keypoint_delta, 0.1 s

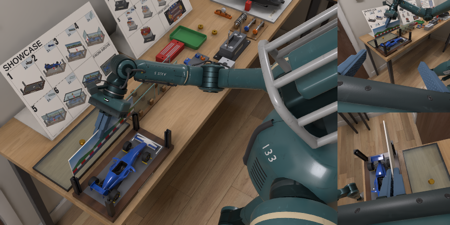R -211 934 726, -37 74 -56, -83 0 55, 2. L -6 828 228, -26 26 93, 94 30 18, 110. Base. Camera 1109, -1 76 65, 100 1 0

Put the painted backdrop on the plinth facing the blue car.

R499505500496500502504500498 L500500500
